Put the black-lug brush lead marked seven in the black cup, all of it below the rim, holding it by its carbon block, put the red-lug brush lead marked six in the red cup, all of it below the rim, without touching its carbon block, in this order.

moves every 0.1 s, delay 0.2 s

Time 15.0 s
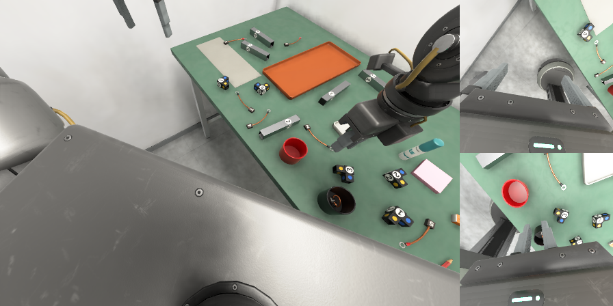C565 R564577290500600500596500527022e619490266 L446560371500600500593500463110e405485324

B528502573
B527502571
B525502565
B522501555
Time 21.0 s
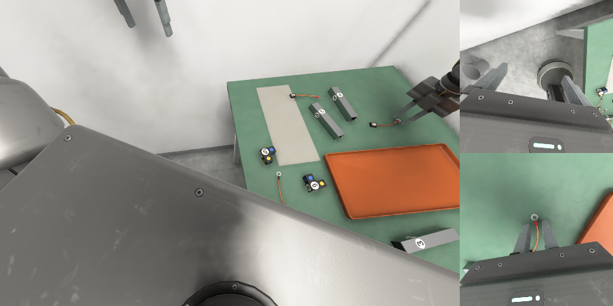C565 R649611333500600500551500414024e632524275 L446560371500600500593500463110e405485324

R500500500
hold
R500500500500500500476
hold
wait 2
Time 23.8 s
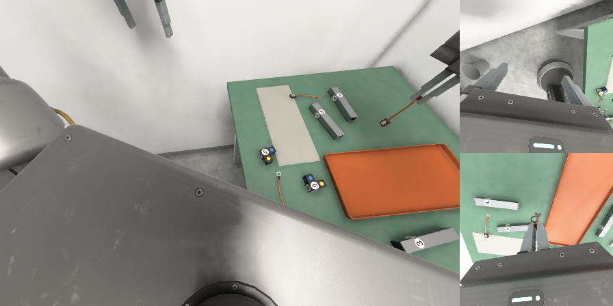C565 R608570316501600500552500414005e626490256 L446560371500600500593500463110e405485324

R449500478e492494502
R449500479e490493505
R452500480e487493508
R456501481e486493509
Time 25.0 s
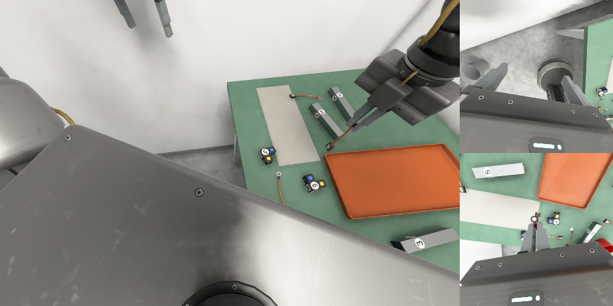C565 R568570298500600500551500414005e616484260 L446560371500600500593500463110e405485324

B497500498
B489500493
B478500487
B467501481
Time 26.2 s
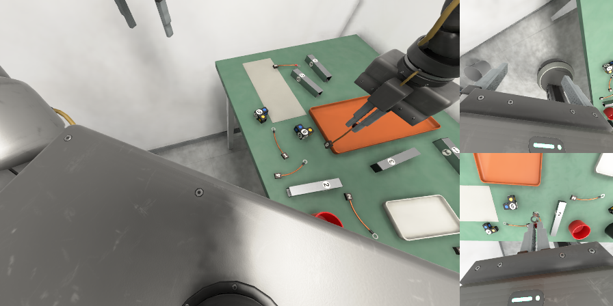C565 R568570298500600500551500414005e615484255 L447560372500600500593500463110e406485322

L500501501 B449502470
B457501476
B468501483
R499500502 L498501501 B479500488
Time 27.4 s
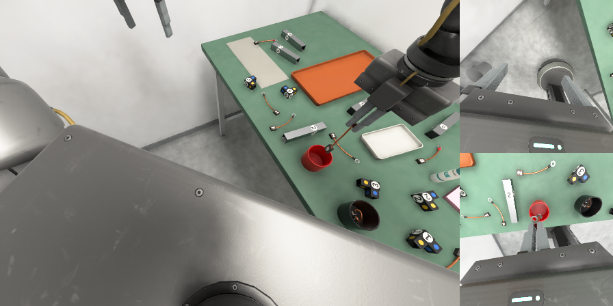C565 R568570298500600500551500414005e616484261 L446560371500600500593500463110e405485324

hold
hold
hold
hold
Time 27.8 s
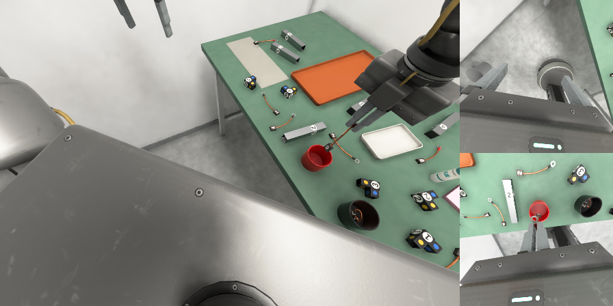C565 R568570298500600500551500414005e616484260 L446560371500600500593500463110e405485324

hold
R501510497
R502522494
R502531496
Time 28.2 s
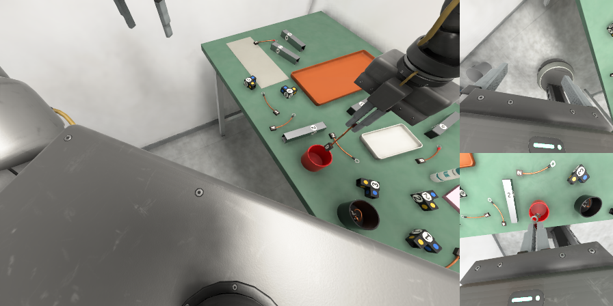C565 R568570298500600500551500414005e617485261 L446560371500600500593500463110e405485324

R501534499
R499534499
R497531498e499516518
R495527497e497513516
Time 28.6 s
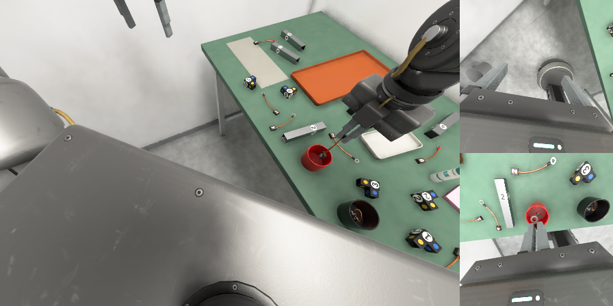C565 R568584297500600500551500414005e619493268 L446560371500600500593500463110e405485324

R494523496
R495522497
R497522498
R499522499
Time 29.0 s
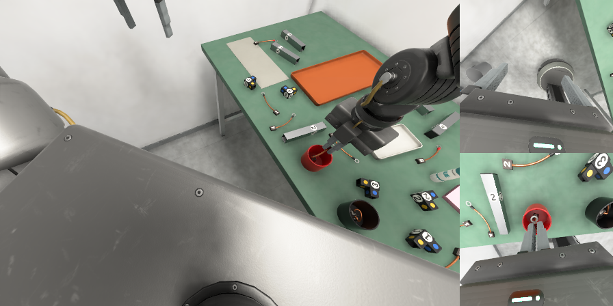C565 R566595296500600500551500414005e618499275 L446560371500600500593500463110e405485324

R500519499
R500511499
hold
R500500500
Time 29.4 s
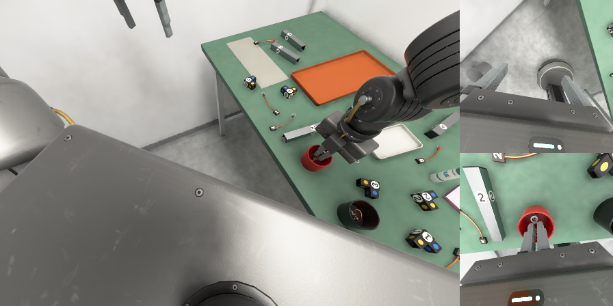C565 R566603295500600500551500414005e617504279 L446560371500600500593500463110e405485324

hold
R500500500500500500510
R500500500500500500509
hold
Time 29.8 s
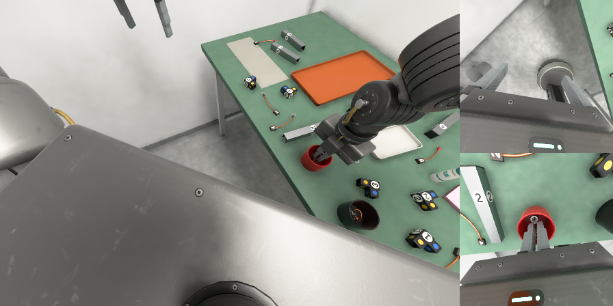C565 R566604295500600500551500414005e617504280 L446560371500600500593500463110e405485324

hold
R500498500
R500491500
R500482500
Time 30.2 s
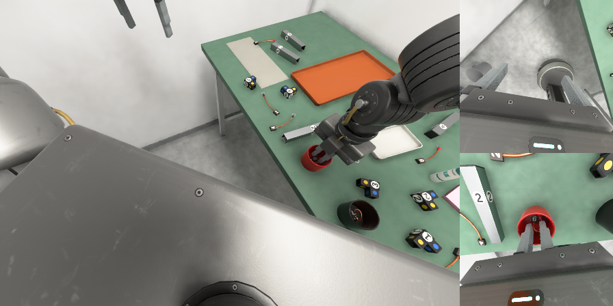C565 R566604295500600500551500414014e617504279 L446560371500600500593500463110e405485324

R500471499
R500463500e499472478
R500459500e498470475
R500461500
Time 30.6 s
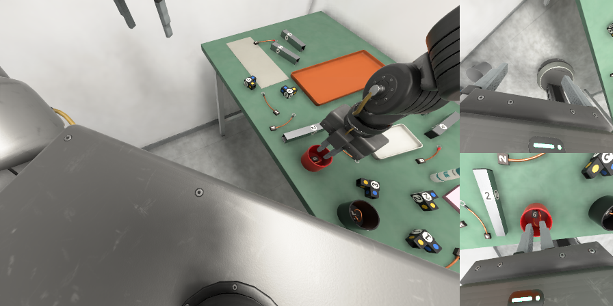C565 R566592295500600500551500414014e617496273 L446560371500600500593500463110e405485324

R500468500
R500478500
R500488500
hold
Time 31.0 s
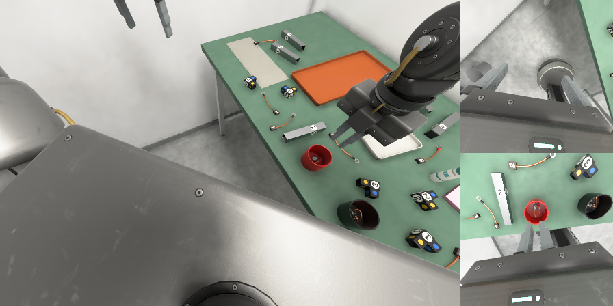C565 R566579295500600500551500414014e617488265 L446560371500600500593500463110e405485324

hold
hold
hold
hold
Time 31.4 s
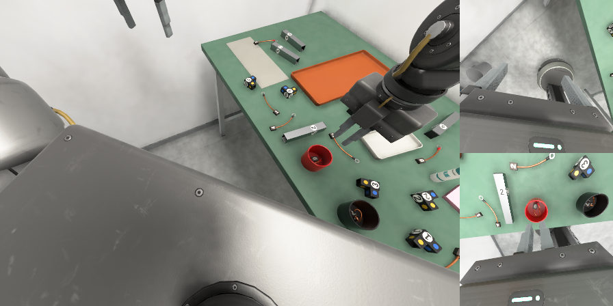C565 R566578295500600500551500414014e617487264 L446560371500600500593500463110e405485324

hold
hold
hold
hold
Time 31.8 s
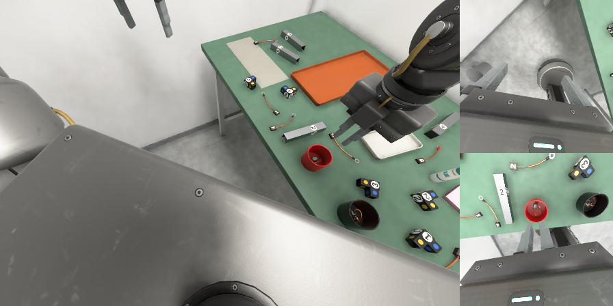C565 R566578295500600500551500414014e617487264 L446560371500600500593500463110e405485324

hold
hold
hold
hold
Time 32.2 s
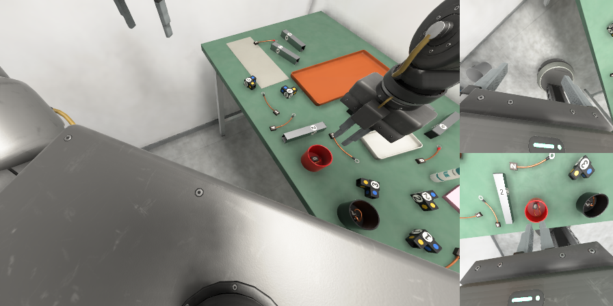C565 R566578295500600500551500414014e617487264 L446560371500600500593500463110e405485324

done
